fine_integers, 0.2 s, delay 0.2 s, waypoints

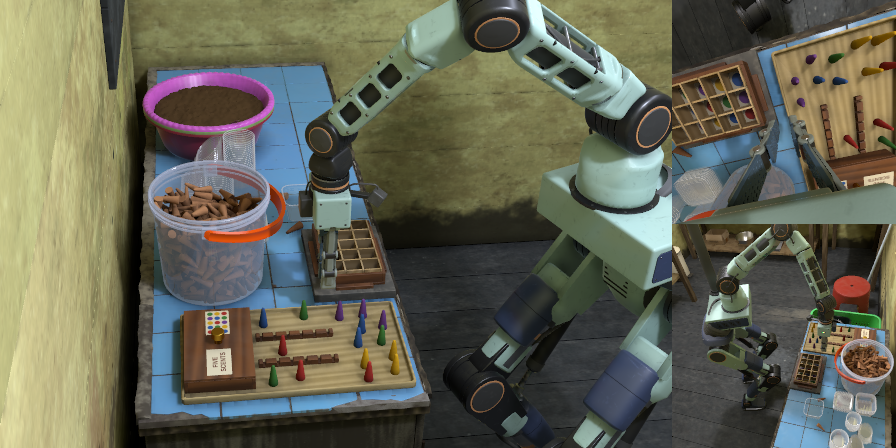R 455 -225 79, 0 -1 -100, 37 93 -1, 20. Base. Camera 1174 1014 1109, -43 -72 -54, -87 49 3
45455,-22485,7904,5841,30853,-106,2002,0,0,0

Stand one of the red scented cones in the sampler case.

53314,-17565,7876,5817,30766,-17,2001,-49,17,0
